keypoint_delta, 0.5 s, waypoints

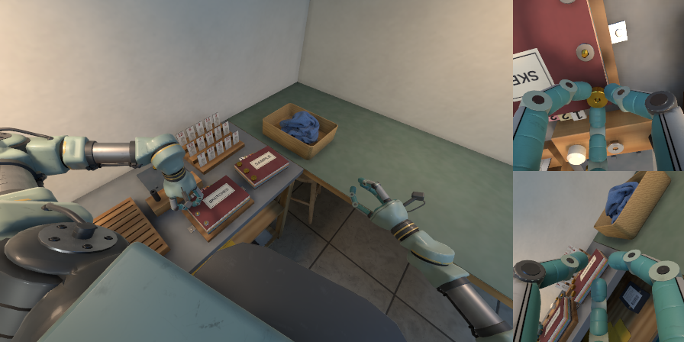R 332 505 382, -39 2 92, 10 99 2, 26, tips 0 -21 146, 18 10 146, -18 11 146. L -231 575 363, -1 100 0, -49 -1 -87, 17, tips 0 15 146, 15 -8 146, -14 -9 146. Base. Head 28 48. Camera 646, 0 75 66, 100 0 0

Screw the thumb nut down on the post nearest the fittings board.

R500500500500496499501504499t500499499i500500500m500500500 L499498501540501492463501504t500503500i503498500m498499500 B500500500 E500500
